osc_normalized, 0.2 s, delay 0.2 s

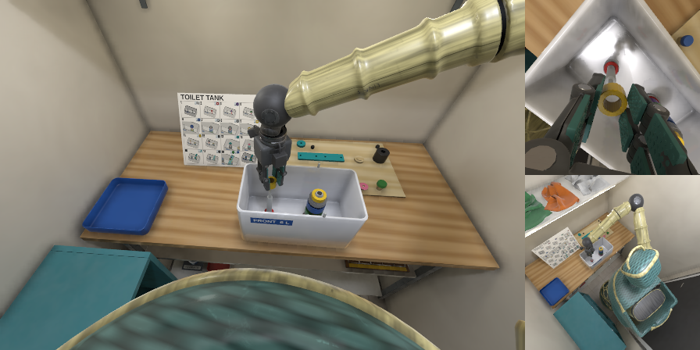R 520 100 225, 0 0 -100, 63 -77 0, 29. Base. Camera 125 20 702, 63 17 -75, 26 -97 0

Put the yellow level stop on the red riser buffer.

[0.001, -0.002, -0.003, 0.000, 0.000, 0.000, 0.65, 0.000, 0.000, 0.000]
